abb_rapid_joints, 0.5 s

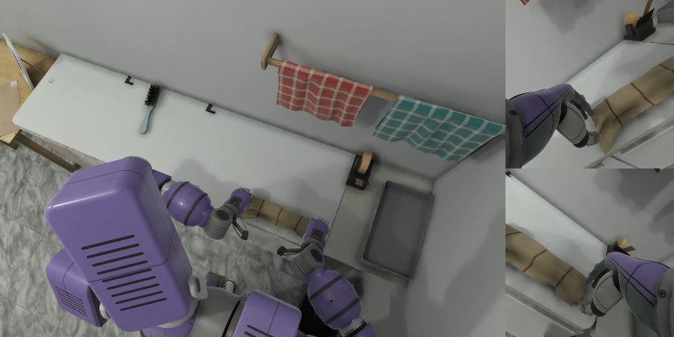R joints 20 60 -41 132 6 -66 66, 360 -216 849, 5 0 -100, 100 -2 5, 34, tips 15 22 124, 21 71 126, 4 72 125, -13 72 122. L joints 76 31 -104 125 9 -90 102, 363 31 850, 5 0 -100, -100 1 -5, 33, tips 15 -23 124, 21 -71 125, 4 -72 125, -12 -72 122. Torso joints 484. Base. Camera 144 -190 1965, 30 21 -93, 39 -92 -8
T_ROB_R: MoveAbsJ [19.9,60.3,-41.2,132.3,5.5,-65.8,66.3], vmax, fine, tool0;
T_ROB_R: g_MoveTo 34.3;
T_ROB_R: Set_thumb [15.1,22.1,124.4];
T_ROB_R: Set_index [21.2,71.2,125.5];
T_ROB_R: Set_middle [4.1,71.7,125.3];
T_ROB_R: Set_ring [-12.9,71.9,121.6];
T_ROB_L: MoveAbsJ [75.7,31.3,-104.0,124.8,8.9,-90.4,101.7], vmax, fine, tool0;
T_ROB_L: g_MoveTo 33.0;
T_ROB_L: Set_thumb [15.3,-23.3,124.4];
T_ROB_L: Set_index [20.8,-70.9,125.4];
T_ROB_L: Set_middle [4.0,-71.7,125.2];
T_ROB_L: Set_ring [-12.3,-71.7,121.8];
Set_torso [484.1];
Set_base [0.0,0.0,0.0];

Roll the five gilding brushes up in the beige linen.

T_ROB_R: MoveAbsJ [16.4,56.9,-42.6,128.1,-3.2,-61.4,68.5], vmax, fine, tool0;
T_ROB_R: g_MoveTo 33.9;
T_ROB_R: Set_thumb [15.2,22.0,124.4];
T_ROB_R: Set_index [21.2,71.1,125.6];
T_ROB_R: Set_middle [4.0,71.8,125.3];
T_ROB_R: Set_ring [-12.9,71.8,121.6];
T_ROB_L: MoveAbsJ [71.8,29.1,-106.5,120.3,1.6,-89.6,103.7], vmax, fine, tool0;
T_ROB_L: g_MoveTo 33.6;
T_ROB_L: Set_thumb [15.4,-22.7,124.5];
T_ROB_L: Set_middle [4.0,-71.1,125.0];
T_ROB_L: Set_ring [-12.3,-71.6,121.9];
